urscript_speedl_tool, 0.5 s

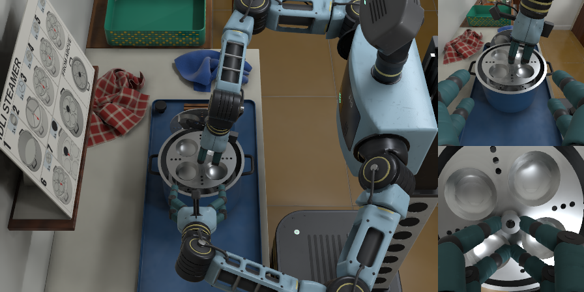R -22 1327 898, -17 98 4, 18 0 98, 14, tips 19 -16 129, 19 14 131, -19 4 130, -19 -5 130. L -43 1213 710, 0 44 90, 100 0 0, 90, tips 19 53 131, 19 -53 131, -19 -53 131, -19 53 131. Base. Camera 1503, 0 82 57, 100 0 0

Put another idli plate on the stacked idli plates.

speedl(in_tool([-0.003, 0.001, 0.020, 0.00, 0.00, 0.00]), a=5) # right
rq_move(255) # right
set_thumb([0.000, 0.000, 0.000]) # right
set_index([0.000, 0.000, 0.000]) # right
set_middle([0.000, 0.000, 0.000]) # right
set_ring([0.000, 0.000, 0.000]) # right
speedl(in_tool([0.000, 0.000, 0.000, 0.00, 0.00, 0.00]), a=5) # left
rq_move(50) # left
set_thumb([0.000, 0.000, 0.000]) # left
set_index([0.000, 0.000, 0.000]) # left
set_middle([0.000, 0.000, 0.000]) # left
set_ring([0.000, 0.000, 0.000]) # left
set_base([0.000, 0.000, 0.000])
